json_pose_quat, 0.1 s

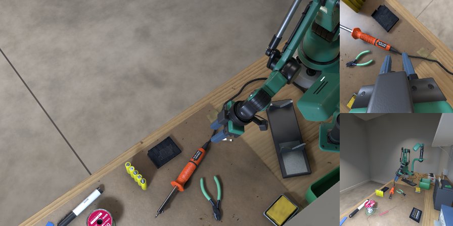R 238 258 70, 49 12 -86, 15 -99 -5, 25. Camera 220 814 1341, 10 -42 -90, -99 -14 -4
{"arm": {"position": [0.238, 0.258, 0.070], "rotation": [0.043, -0.963, -0.066, -0.258], "gripper": 0.025}}

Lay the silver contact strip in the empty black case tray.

{"arm": {"position": [0.217, 0.245, 0.047], "rotation": [-0.001, -0.966, -0.010, -0.259]}}
